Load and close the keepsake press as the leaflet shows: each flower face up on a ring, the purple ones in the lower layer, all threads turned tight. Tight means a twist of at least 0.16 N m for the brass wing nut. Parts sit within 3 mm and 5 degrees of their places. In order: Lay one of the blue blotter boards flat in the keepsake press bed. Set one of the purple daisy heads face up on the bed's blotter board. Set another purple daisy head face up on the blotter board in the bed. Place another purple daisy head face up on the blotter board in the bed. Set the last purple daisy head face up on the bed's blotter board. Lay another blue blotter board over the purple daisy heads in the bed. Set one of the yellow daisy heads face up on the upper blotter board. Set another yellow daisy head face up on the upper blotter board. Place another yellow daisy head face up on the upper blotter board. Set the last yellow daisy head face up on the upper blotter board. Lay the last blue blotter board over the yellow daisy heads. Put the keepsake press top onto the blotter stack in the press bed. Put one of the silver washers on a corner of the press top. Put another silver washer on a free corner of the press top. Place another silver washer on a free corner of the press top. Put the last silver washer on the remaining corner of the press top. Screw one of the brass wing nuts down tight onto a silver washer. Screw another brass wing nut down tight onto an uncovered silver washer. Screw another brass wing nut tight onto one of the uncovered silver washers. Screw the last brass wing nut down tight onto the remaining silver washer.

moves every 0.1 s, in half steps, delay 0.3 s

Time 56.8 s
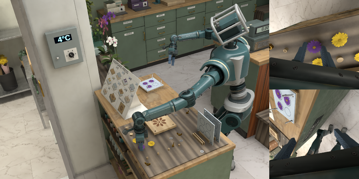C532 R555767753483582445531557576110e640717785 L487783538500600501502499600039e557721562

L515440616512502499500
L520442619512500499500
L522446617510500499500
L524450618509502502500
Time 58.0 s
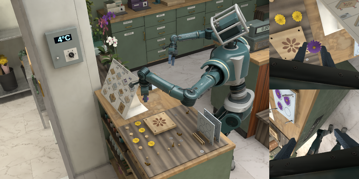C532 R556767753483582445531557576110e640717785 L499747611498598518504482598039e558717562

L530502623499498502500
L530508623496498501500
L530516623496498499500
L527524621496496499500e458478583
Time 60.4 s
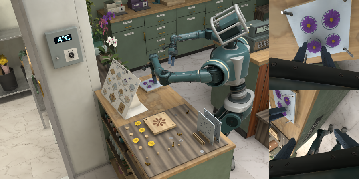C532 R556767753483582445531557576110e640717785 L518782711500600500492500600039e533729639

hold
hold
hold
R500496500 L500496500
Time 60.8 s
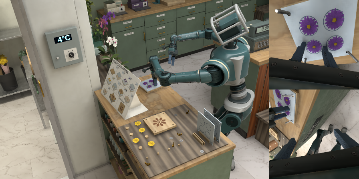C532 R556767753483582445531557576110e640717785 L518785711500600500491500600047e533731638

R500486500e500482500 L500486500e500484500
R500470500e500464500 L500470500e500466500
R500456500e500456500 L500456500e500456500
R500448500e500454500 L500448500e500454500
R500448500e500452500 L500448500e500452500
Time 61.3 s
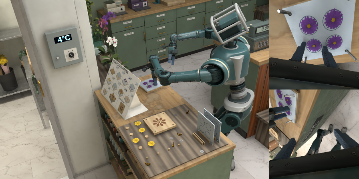C532 R555765753483582445531557576110e640715785 L518783711500600500492500600047e533729638

R500454500e500454500 L500452500e500454500
R500458500e500456500 L500456500e500456500
R500458500e500458500 L500458500e500456500
R500456500e500458500 L500458500e500456500
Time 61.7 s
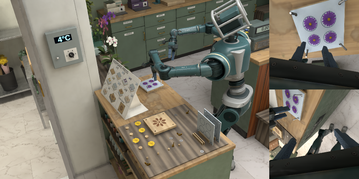C532 R556753753483582445531557576110e640705785 L518771711500600500492500600047e533719638

R500464500e500460500 L500466500e500460500
R500480500e500470500 L500480500e500472500
hold
hold
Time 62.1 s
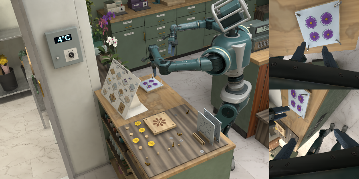C532 R556744753483582445531557576110e640695785 L518762711500600500492500600047e533709638

hold
hold
hold
L523510485514502485497
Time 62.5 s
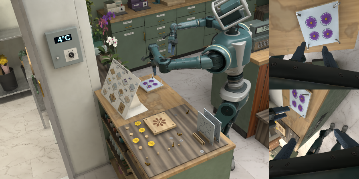C532 R556743753483582445531557576110e640691785 L518760711500600500492500600047e533705638

L547522468531500472500
L552522456536498467497
L553518453535498465500
L550514452534496465497
L549512446534492465500
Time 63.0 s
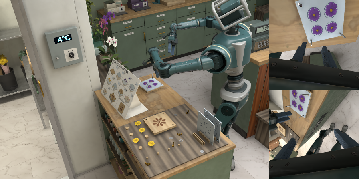C532 R555742753483582445531557576110e640691785 L525763706513598515491486599041e532709629

L544506437533490463497
L541502427533490463500
L539498420531486464500
L536492410529484462500
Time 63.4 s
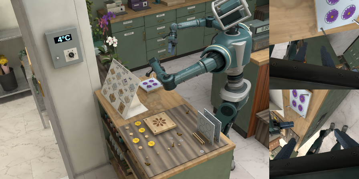C532 R556742753483582445531557576110e640691785 L536766695536584540480465592035e535717605

L531486399529480462500
L527482392524478462500
L525478386521476465500
L520474384516474468500
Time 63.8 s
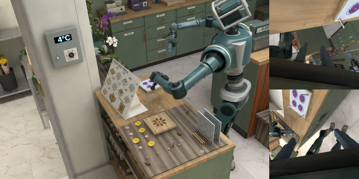C532 R556742753483582445531557576110e640691785 L544765676550560562459453578035e546717579

L518472382510474470500
L518470382508472471500
L518470382503470474500
L519468382499472475500e541410490
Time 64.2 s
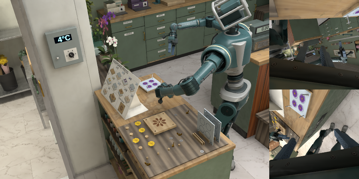C532 R556742753483582445531557576110e640691785 L550760650549538578434457562035e559699560

L522468383495472476500e544424493
L524472384494470479500
R500500500 L528472383490468480500
L530472383484468482500
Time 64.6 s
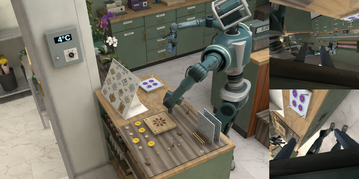C532 R556742753483582445531557576110e640691785 L554753624536530588415472544035e568676556

L535474384480468483500
L539478384478468483500
L542478388475466485500
L546480388473466485500
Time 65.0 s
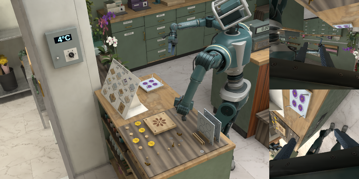C532 R556742753483582445531557576110e640691785 L560746598517535592403488522035e577660558

L552482387469466488500
L556484392468466489500
L558486398464466490500
L560488399462466490500
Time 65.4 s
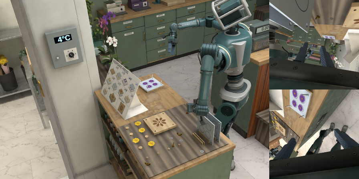C532 R556742753483582445531557576110e640691785 L570741573497552585400501496035e583650562

L560492405462468492500
L554498420465472494500
L529518458476482497500
L504536501491494498500
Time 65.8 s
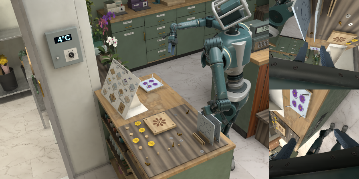C532 R556742753483582445531557576110e640691785 L583738550481574565405503469035e589644565

L495528512
hold
hold
L501500502
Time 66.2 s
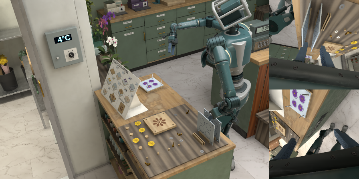C532 R556742753483582445531557576110e640691785 L588742543476582551409499458035e592642565

L499504502
L493516510
L487528519
L486532523500502500500
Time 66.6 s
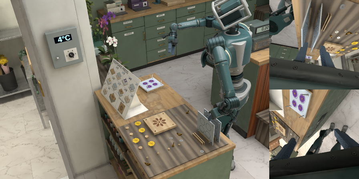C532 R556742753483582445531557576110e640691785 L588743543476583551409499459035e592643565

L487532520
L489532520
L491530519
L495518512
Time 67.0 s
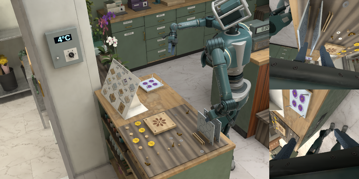C532 R556742753483582445531557576110e640691785 L586749547477583551409500459035e591644564

hold
hold
L500500500500500500465
hold
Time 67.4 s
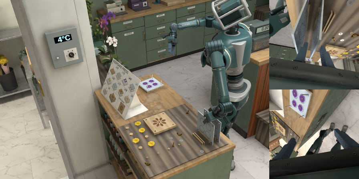C532 R556742753483582445531557576110e640691785 L584754550477583551409499459035e590646562

hold
hold
hold
hold
hold
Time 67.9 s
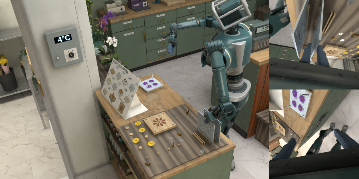C532 R556742753483582445531557576110e640691785 L584754550477583551409499459013e590646562

hold
L500472500
L495446506502500501500
L471448536511510509500e485474527
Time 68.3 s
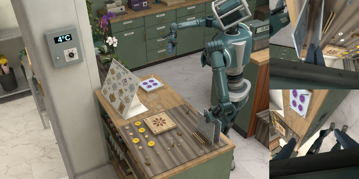C532 R556742753483582445531557576110e640691785 L584754550477583551409500459003e590646562

L445464568522518517500e482486518
L428478590527524521500e494494508
L422482598530526525500e502500499
L422480602528524525500e502506493
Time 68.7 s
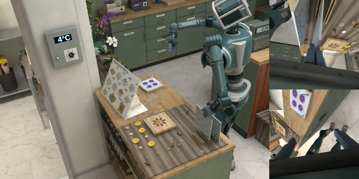C532 R556742753483582445531557576110e640691785 L580744556476579557407498464003e588641567

L421482600526522524500e500508492
L421484600524518524500
L423486600521516523500
L424486602517514522500
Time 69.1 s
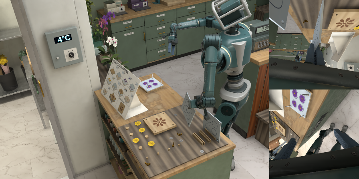C532 R556742753483582445531557576110e640691785 L563740578477560576403487481003e587641568

L423486600514512521500e498528478
L424488602512508519500e493534475
L425488601508506521500
L426490603506504519500
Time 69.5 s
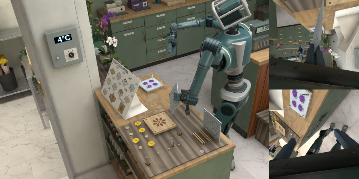C532 R556742753483582445531557576110e640691785 L546737600479545587404473491003e587644565

L428494604502500520500
L430498604497496520500
L431498606494494521500
L436502608490492522500
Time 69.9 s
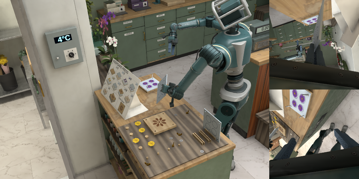C532 R556742753483582445531557576110e640691785 L530735623478537590409459494003e583652560

L441506605485488521500
L454508586484488517500
L471508565487488514500
L478510559487490512500
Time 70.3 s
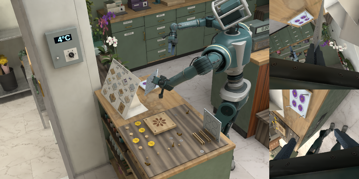C532 R556742753483582445531557576110e640691785 L515735646468538587417444494003e575666556

L481512562485492513500
L480520573480486518500
L478520588478480523500
L484524594474476526500
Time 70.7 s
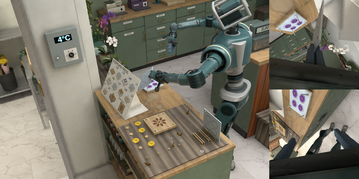C532 R556742753483582445531557576110e640691785 L509737661457542580424435494003e566685556

L495532595474474531500
L506538592474470533500
L517542587476468532500
L528544581479470533500
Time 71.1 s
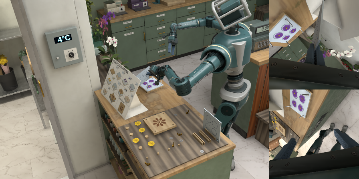C532 R556742753483582445531557576110e640691785 L504742680437545563439421496003e551705569

L537548577483470534500
L546550572487468533500
L551550566491468534500
L554550563496468535500
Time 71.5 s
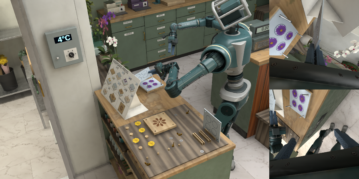C532 R555742753483582445531557576110e640691785 L508751699415535539461408498003e541728600

L556550555499470532500
L543546540500478523500
L522546519501492510500
L506534505
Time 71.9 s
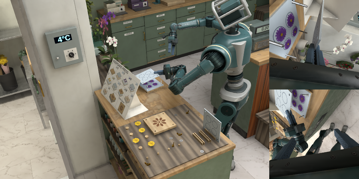C532 R556742753483582445531557576110e640691785 L519762713402512514487401496003e550745632

L500516500
hold
hold
hold
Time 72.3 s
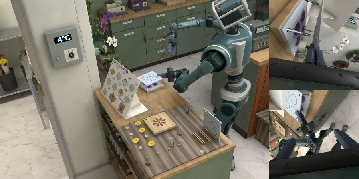C532 R555742753483582445531557576110e640691785 L523770717400505507495400495003e560750643

L500504500
L500508500498498501500e500496506
L500510500
L498510501
L500512500
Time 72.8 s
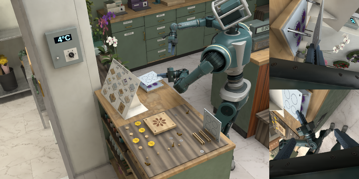C532 R556742753483582445531557576110e640691785 L523771717400505507494400495003e560750643

L500510500
L501510502
L501512502
L502512499
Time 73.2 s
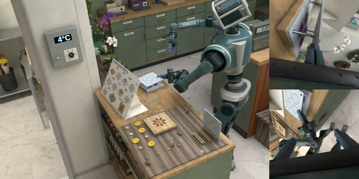C532 R556742753483582445531557576110e640691785 L523773717400505507495400496003e560750644

L504510499
L504506501
hold
hold
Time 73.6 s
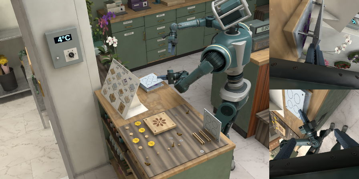C532 R556742753483582445531557576110e640691785 L523776717400505506495400496003e561751645

L502502499499500498511
L502508501499500490500
L504514501499500482500
L504516499500500479500
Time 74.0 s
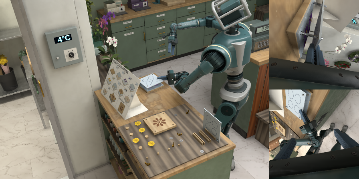C532 R555742753483582445531557576110e640691785 L523777717400505507495400496003e562751645

L504514499498500480500
L502508501499500488500
hold
hold
